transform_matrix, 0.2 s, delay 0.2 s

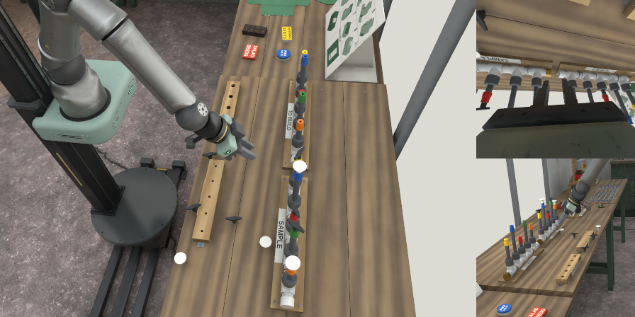R 600 -152 149, 57 18 -80, -30 95 0, 25. Camera 700 -746 959, -13 57 -81, 99 15 -5
matrix: -0.760 -0.304 0.574 0.600 -0.243 0.953 0.183 -0.152 -0.602 0.000 -0.798 0.149; gripper: 0.025

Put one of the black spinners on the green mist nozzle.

matrix: -0.791 -0.288 0.540 0.582 -0.242 0.957 0.157 -0.244 -0.562 -0.006 -0.827 0.113
